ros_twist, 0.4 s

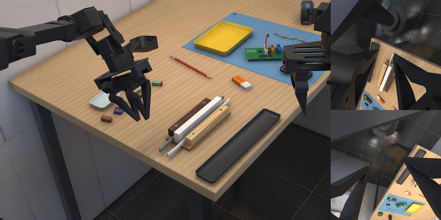R 279 -55 243, -2 2 -100, 0 100 2, 66. L 403 270 145, -33 -39 -86, 51 69 -51, 29. Camera -329 148 711, 79 8 -60, 4 -100 -8

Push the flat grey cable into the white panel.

finished: true
